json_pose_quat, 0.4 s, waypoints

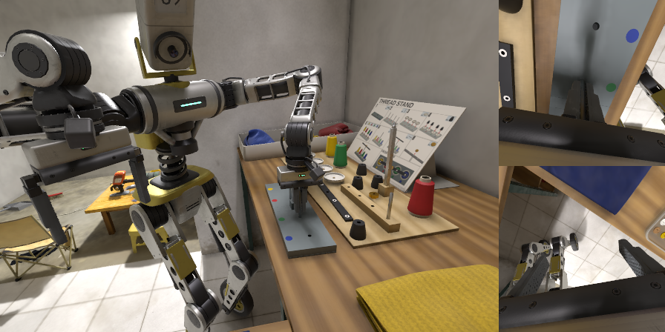R 310 -347 1037, 0 0 -100, 0 -100 0, 110. L 418 72 856, 0 0 -100, -74 -68 0, 7. Base. Camera 681 -445 1208, -60 72 -35, 79 61 -9
{"right": {"position": [0.310, -0.347, 1.037], "rotation": [0.000, 1.000, 0.000, 0.000], "gripper": 0.110}, "left": {"position": [0.418, 0.072, 0.856], "rotation": [0.000, 0.915, -0.403, 0.001], "gripper": 0.007}, "base": [0.000, 0.000, 0.000]}

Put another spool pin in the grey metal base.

{"left": {"position": [0.418, 0.072, 0.849], "rotation": [0.001, 0.916, -0.401, 0.001], "gripper": 0.000}}
